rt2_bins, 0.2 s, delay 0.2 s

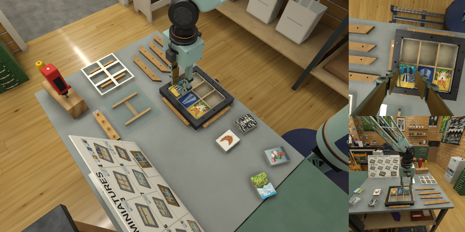R 599 -632 877, 1 0 -100, -1 100 0, 54. Base. Camera 976 -209 1583, -32 -39 -86, -78 62 1

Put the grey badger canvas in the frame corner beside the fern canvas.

0 128 128 128 128 128 128 156 128 128 128
